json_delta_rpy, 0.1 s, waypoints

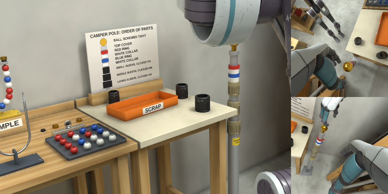R 540 -364 1165, 0 0 -100, 100 0 0, 119, tips 21 -14 152, 30 130 154, 6 130 155. L 787 -195 1192, 48 -12 -87, 85 -19 50, 63, tips 21 -16 153, 30 -100 154, 6 -100 154. Camera -815 522 1367, 95 -15 -29, -18 -98 -7

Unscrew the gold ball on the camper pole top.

{"right": {"position": {"x": -0.4, "y": 0.3, "z": 0.6}, "rotation": {"roll": 0.0, "pitch": -0.2, "yaw": 0.0}, "thumb": {"thumb_x": 0.0, "thumb_y": 0.1, "thumb_z": 0.0}, "index": {"index_x": 0.0, "index_y": -0.1, "index_z": 0.0}}, "left": {"position": {"x": 2.3, "y": 6.8, "z": -10.1}, "rotation": {"roll": 0.0, "pitch": 0.0, "yaw": -4.8}, "thumb": {"thumb_x": 0.3, "thumb_y": 0.4, "thumb_z": 0.0}, "index": {"index_x": 0.0, "index_y": -0.2, "index_z": 0.4}, "middle": {"middle_x": 0.0, "middle_y": -0.5, "middle_z": 0.0}}}
